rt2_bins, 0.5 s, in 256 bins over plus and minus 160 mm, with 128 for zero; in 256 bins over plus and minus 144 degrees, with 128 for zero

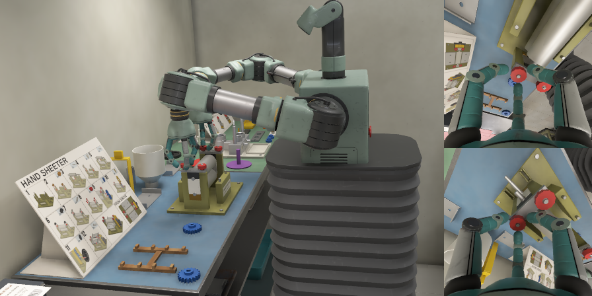R 504 -254 168, 0 0 -100, -24 97 0, 37, tips 0 -27 146, 22 13 146, -23 13 146. L 503 -53 169, 0 0 -100, -51 -86 0, 37, tips 0 26 146, 23 -14 147, -23 -13 146. Base. Camera -51 1418 669, 27 -92 -28, -96 -26 -7

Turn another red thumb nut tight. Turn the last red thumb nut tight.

0 128 128 128 128 128 181 189 128 128 128 128 128 128 128 128 128 128 128 128 128 128 181 190 128 128 128 128 128 128 128 128 128 128 128 128
